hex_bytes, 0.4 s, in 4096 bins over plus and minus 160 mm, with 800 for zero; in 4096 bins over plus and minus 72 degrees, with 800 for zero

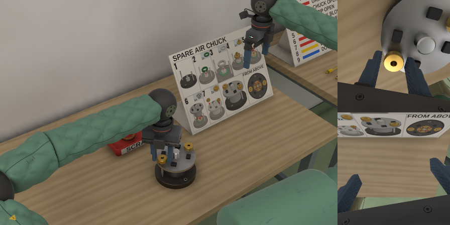R 304 741 1201, 0 100 0, 67 0 75, 110. L -25 882 855, 0 100 0, 98 0 -18, 37. Camera 986, 0 64 77, 100 1 0

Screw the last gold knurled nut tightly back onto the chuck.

8017FF8008008008000007FD8007FF7FD80A289A8D
